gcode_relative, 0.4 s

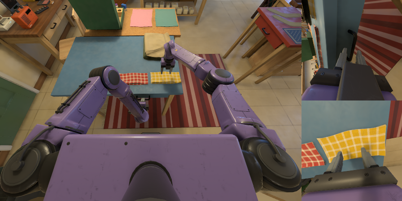R 637 -121 851, 0 0 -100, 1 -100 0, 57. L 441 62 722, 79 2 -62, -62 -1 -79, 31. Base. Head 0 66. Camera 110 0 1485, 41 0 -91, 0 -100 0

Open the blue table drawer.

T2 G91 G1 X7.3 Y0.9 Z-6.1
